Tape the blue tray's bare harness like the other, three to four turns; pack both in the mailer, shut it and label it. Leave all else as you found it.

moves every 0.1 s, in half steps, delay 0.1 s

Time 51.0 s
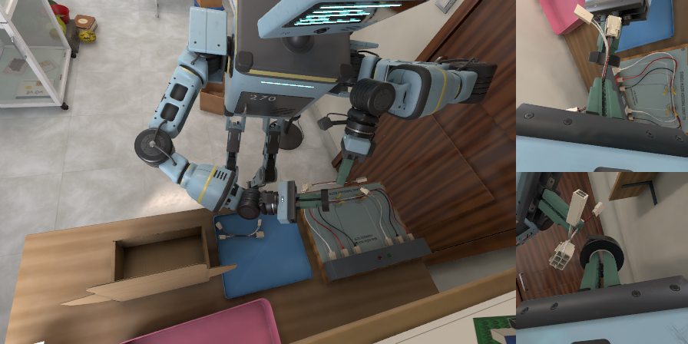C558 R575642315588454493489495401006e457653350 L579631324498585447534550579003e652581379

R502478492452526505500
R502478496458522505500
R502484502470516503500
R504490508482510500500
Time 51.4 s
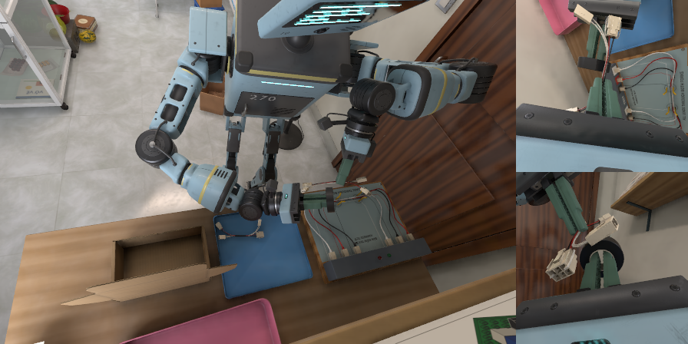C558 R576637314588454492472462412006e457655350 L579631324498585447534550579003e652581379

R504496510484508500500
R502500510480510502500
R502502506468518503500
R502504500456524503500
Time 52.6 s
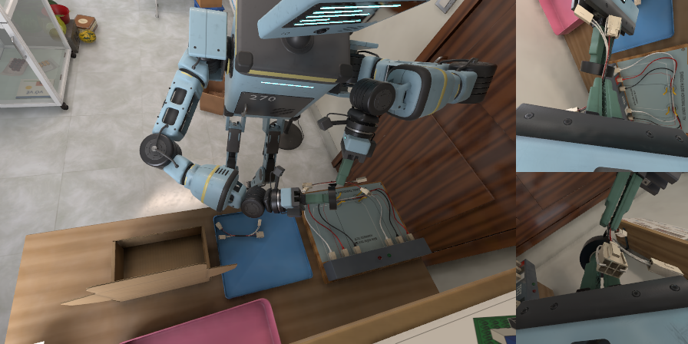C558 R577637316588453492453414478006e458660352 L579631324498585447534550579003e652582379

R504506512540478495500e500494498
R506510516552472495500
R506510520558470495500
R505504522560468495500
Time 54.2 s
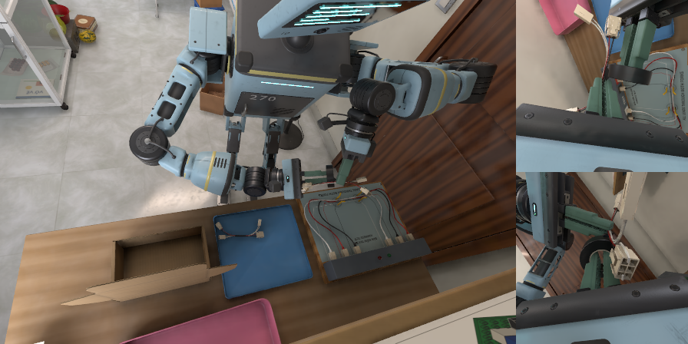C558 R577634331588453492519551416006e453650350 L579631324498585447534550579003e652581379

R489474522532482497500
R483466530512492500500
R479460530488506502500
R479460526470516503500
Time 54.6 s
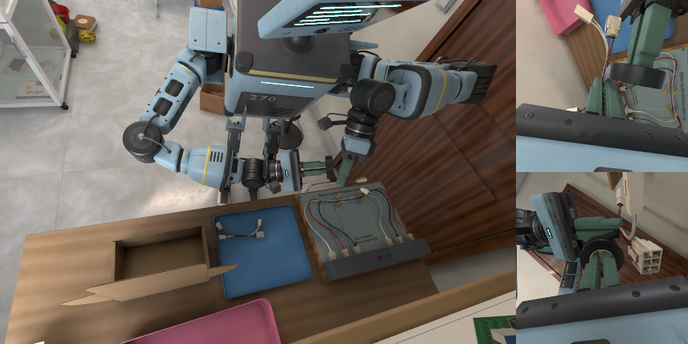C558 R574628337588453492528565429006e448648352 L579631324498585447534550579003e652582379

R476458513468516503500
R474456497474514503500e476474505
R478460487482510500500
R484468484490504500500
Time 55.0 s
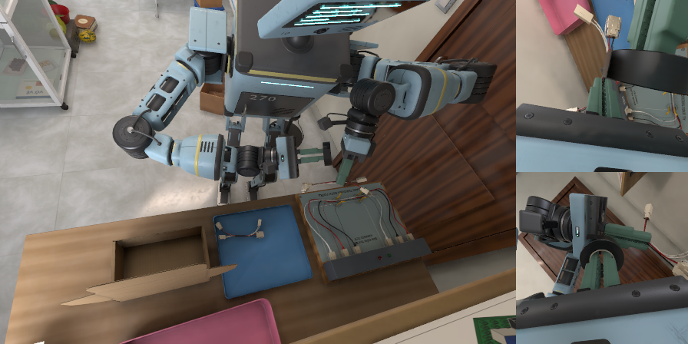C558 R569619338588454492518549415006e443644353 L579631324498585447534550579003e652582379

R492482488
hold
hold
R500500500
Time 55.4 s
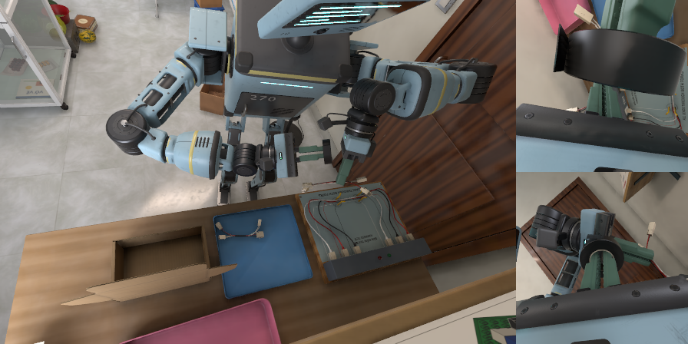C558 R567616336588453492517547413006e442642353 L579631324498585447534550579003e652582379

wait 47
R508514512494502500500
R519530526490506500500
R531550533486508500500
R539566533482510502500
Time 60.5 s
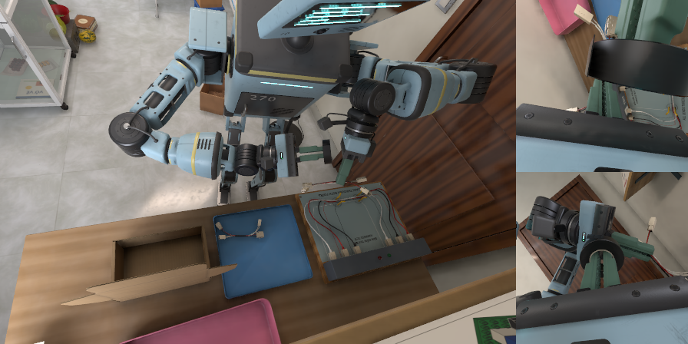C558 R570620340588453492515542411006e445649353 L579631324498585447534550579003e652582379

R540576517478512503500
R540578497476512503500
R535578471474514503500
R529570449470516503500e540504487
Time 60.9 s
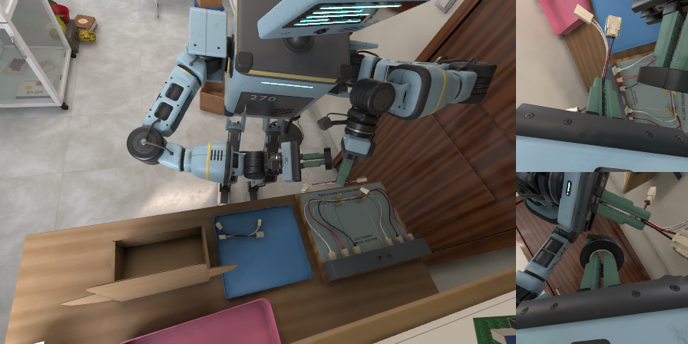C558 R578637342588453492506527404006e454658353 L579631324498585447534550579003e652582379

R516552430466518503500
R504532416460520503500
R494506412454524505500
R484482416450528505500
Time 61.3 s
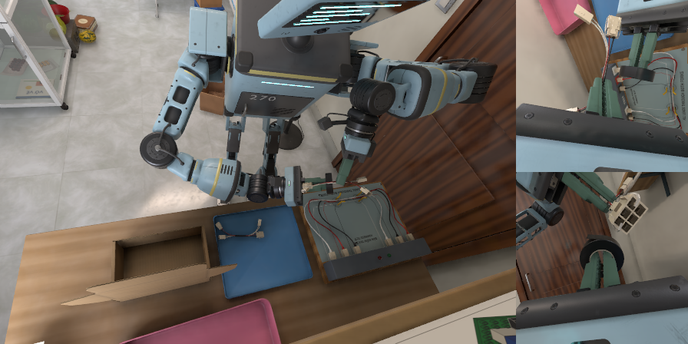C558 R581646326588453493491499400006e460655350 L579631324498585447534550579003e652581379

R480464434452526505500
R479458454456524505500
R481462476466520503500
R486474492476514503500
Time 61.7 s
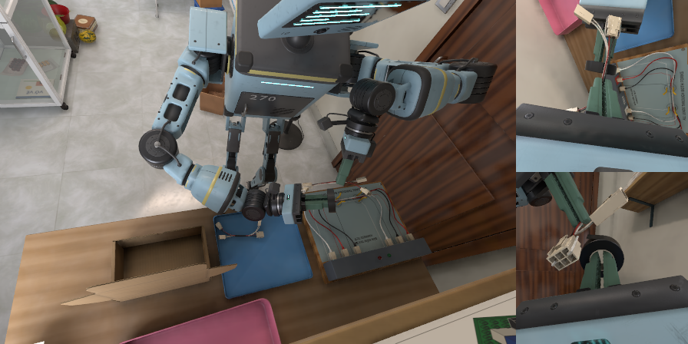C558 R577639313588453492474465410006e459650348 L579631324498585447534550579003e652581379

R492484500
R498494502496502500500
hold
hold
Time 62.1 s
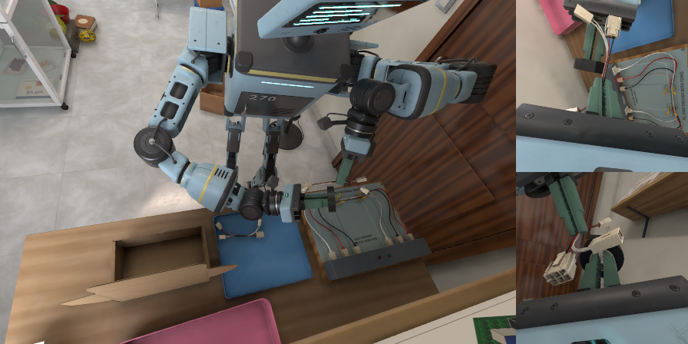C558 R576636313588453492470458415006e457650349 L579631324498585447534550579003e652581379

hold
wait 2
R502498508
R504498516498502500500
R504498514486506502500
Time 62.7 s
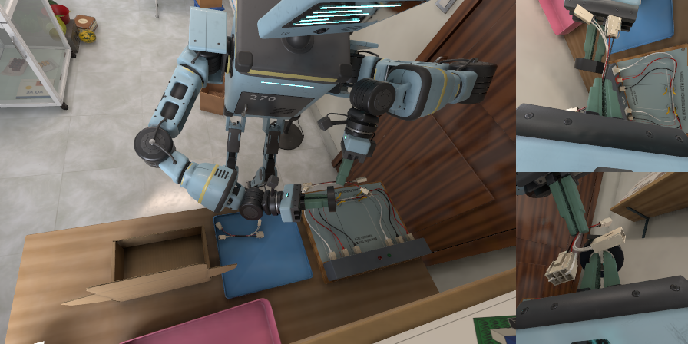C558 R576636314588453492470458415006e457651349 L579631324498585447534550579003e652581379

R502500508474512503500
R502504502462520503500
R504508500454526503500
R504508496450528505500
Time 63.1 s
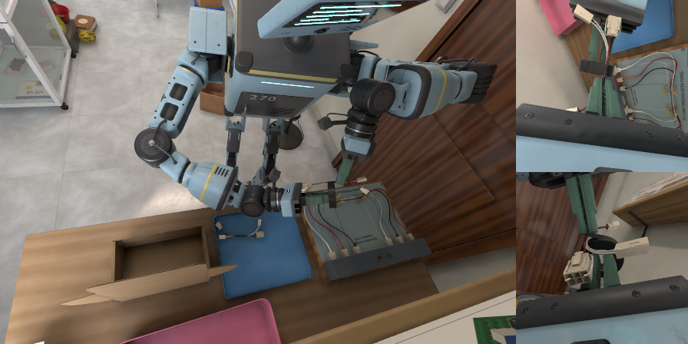C558 R577636316588453492462440430006e458654350 L579631324498585447534550579003e652581379

R504506496448526505500
R502504496450526505500
R500502500456524505500
R498498506466518503500
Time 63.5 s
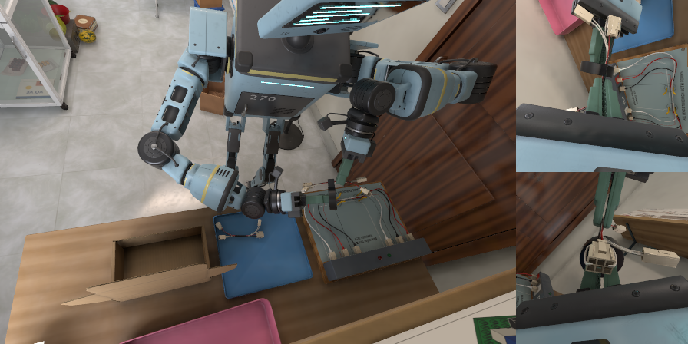C558 R577638315588453492454418466006e459658352 L579631324498585447534550579003e652581379

R498494510478510501500
R498494508490504500500
hold
hold
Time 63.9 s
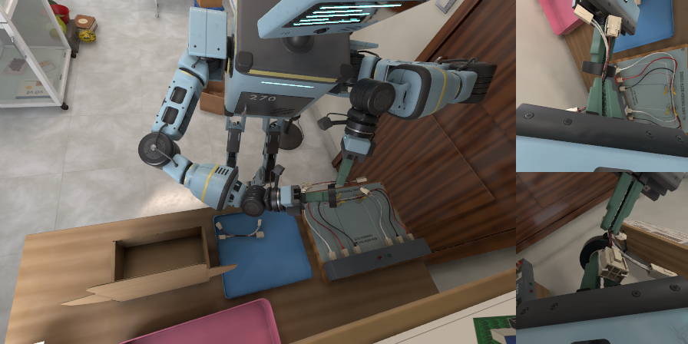C558 R577637317588453492453414481006e458659352 L579631324498585447534550579003e652581379

hold
hold
hold
hold
